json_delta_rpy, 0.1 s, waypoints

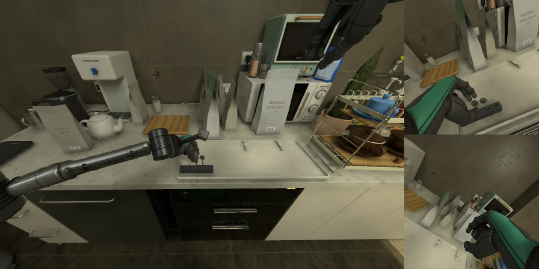R 437 -230 443, 37 0 -93, 93 0 37, 17, tips 15 31 124, 24 63 126, 6 63 126, -10 40 66, -22 39 60. L 514 26 96, 11 -34 -93, -99 -6 -10, 21, tips 15 -29 124, 24 -65 125, 6 -65 125, -10 -40 66, -22 -39 60. Base. Head 0 30. Camera 137 0 472, 81 0 -58, 0 -100 0

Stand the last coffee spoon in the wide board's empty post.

{"right": {"position": {"x": -0.3, "y": 0.5, "z": 0.5}, "rotation": {"roll": 0.4, "pitch": 0.3, "yaw": 0.0}, "grip": 0.18, "thumb": {"thumb_x": 0.0, "thumb_y": -0.1, "thumb_z": -0.2}, "index": {"index_x": 0.0, "index_y": -0.8, "index_z": 0.0}, "middle": {"middle_x": 1.0, "middle_y": 0.2, "middle_z": 0.0}, "ring": {"ring_x": -0.1, "ring_y": 0.0, "ring_z": -0.9}, "little": {"little_x": 0.2, "little_y": 0.1, "little_z": 0.0}}, "left": {"position": {"x": 0.9, "y": -1.9, "z": -2.6}, "rotation": {"roll": 0.0, "pitch": -0.1, "yaw": 0.0}, "thumb": {"thumb_x": 0.1, "thumb_y": 0.1, "thumb_z": 0.0}, "ring": {"ring_x": -0.1, "ring_y": 0.0, "ring_z": -0.3}, "little": {"little_x": 0.5, "little_y": -0.5, "little_z": -0.3}}, "base": {"forward": 0.0, "left": 0.2, "turn_left": 0.0}, "head": {"pan": 0.6, "tilt": 0.8}}
